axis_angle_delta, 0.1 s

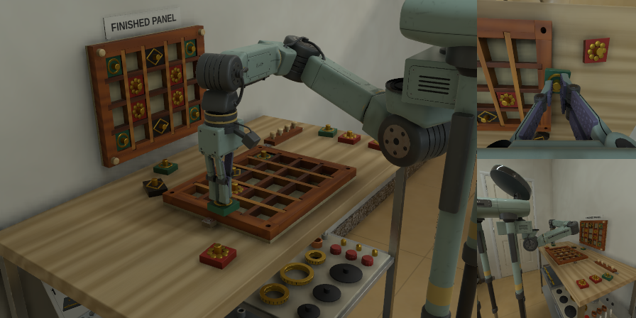R 514 271 93, 1 1 -100, -2 100 1, 12. Base. Camera -95 995 548, 57 -73 -38, -79 -61 -3

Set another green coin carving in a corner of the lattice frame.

position: -3.1 -4.0 0.0; rotation: -0.58 0.30 -0.76 0.8; gripper: 0.0
base: 0.0 0.0 0.0
